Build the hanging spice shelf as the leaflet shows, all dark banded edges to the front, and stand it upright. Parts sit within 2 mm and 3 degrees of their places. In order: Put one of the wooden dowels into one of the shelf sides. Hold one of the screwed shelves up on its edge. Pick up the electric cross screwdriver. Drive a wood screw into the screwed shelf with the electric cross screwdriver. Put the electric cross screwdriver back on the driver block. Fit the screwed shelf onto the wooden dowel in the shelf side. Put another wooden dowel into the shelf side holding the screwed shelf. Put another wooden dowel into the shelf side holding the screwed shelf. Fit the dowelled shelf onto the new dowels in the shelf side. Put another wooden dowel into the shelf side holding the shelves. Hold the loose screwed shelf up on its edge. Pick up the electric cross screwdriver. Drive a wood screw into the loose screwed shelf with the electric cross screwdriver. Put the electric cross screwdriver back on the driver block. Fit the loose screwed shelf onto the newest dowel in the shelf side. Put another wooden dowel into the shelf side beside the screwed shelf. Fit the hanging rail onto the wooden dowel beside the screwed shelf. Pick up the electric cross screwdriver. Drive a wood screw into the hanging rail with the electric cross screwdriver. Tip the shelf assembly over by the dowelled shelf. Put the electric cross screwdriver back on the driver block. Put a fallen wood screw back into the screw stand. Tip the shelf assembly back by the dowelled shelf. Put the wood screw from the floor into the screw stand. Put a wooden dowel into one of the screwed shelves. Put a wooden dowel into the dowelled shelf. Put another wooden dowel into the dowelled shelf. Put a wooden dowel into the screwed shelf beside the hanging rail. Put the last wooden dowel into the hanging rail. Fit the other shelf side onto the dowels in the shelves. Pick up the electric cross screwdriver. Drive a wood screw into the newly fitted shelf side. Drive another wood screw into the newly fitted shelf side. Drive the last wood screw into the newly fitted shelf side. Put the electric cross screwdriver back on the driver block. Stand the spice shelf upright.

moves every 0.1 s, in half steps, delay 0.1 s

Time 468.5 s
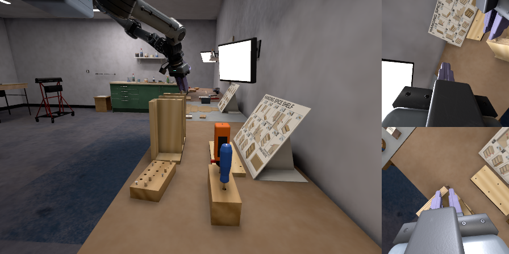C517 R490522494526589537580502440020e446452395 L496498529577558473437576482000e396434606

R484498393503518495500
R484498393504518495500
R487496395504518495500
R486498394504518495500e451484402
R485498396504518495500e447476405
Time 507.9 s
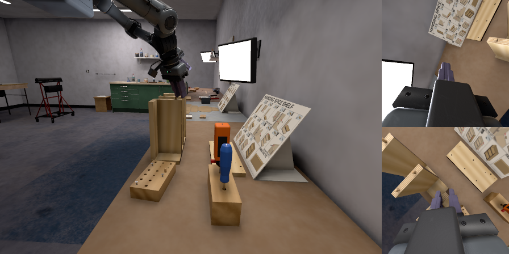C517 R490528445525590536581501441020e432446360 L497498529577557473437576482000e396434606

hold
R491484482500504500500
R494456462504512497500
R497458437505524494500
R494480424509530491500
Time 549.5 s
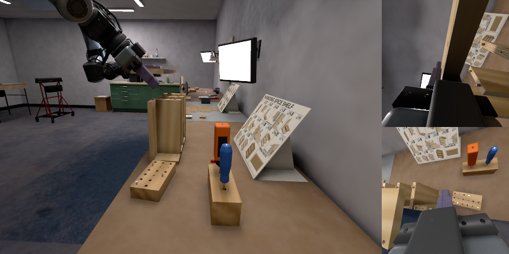C517 R471513404562574527520519404000e409435313 L470506460600500495500600500022e369486525

R467480580480482504500 L548562505
R468484578482482505500 L536560504
R468490573482482505500 L521554503500500500500
R475510557485486504500 L509532500
R484526543489490504500
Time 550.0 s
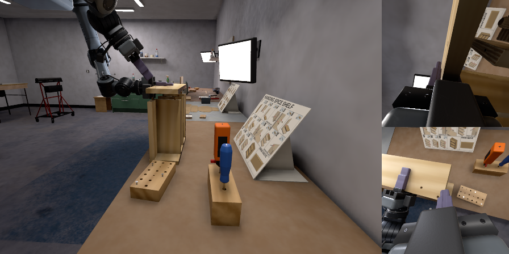C517 R462508425555580524537503407000e424443330 L480522461600500495500600500022e373487517

R490522522e517512530 L500500500
hold
R501502498
hold
hold
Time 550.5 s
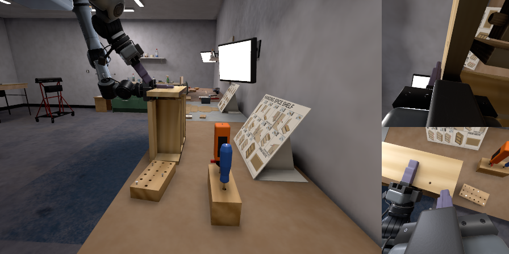C517 R460512429553582523540500408000e426445334 L480523460600500495500600500022e373487517

R500500500498500499500
hold
hold
hold
hold
hold
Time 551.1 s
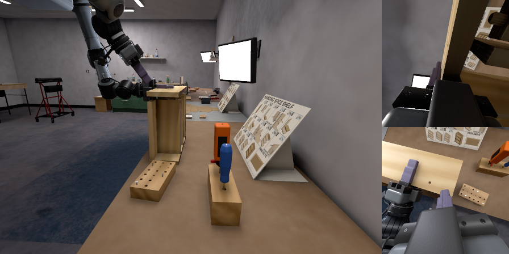C517 R460512429553582522540500408000e427445334 L480523461600500495500600500022e373487517

L503498499
hold
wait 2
L500506500
L498512499500498500500
L498512499
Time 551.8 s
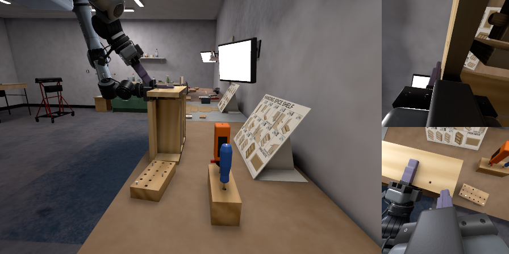C517 R460512429553582523540500408000e427445334 L481524460600500495500600500022e373487515

L501508498
L502506501
L500506500
L500508500
L500512500
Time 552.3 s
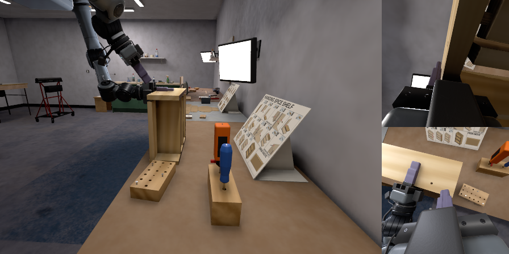C517 R460512429553582523540500408000e427445334 L480526460600499495501600500022e373487514

L502516501
L502520501
L502520501
hold
hold
R501498498 L500524500
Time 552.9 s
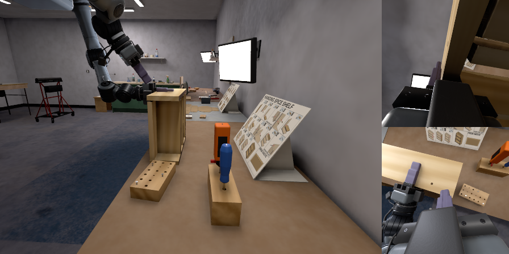C517 R460512429553582523540500408000e427445334 L480526460600499495501600500022e373487513

L500530500
hold
hold
hold
R515506501505496494500 L500518500
R532510502509494485500 L500510500
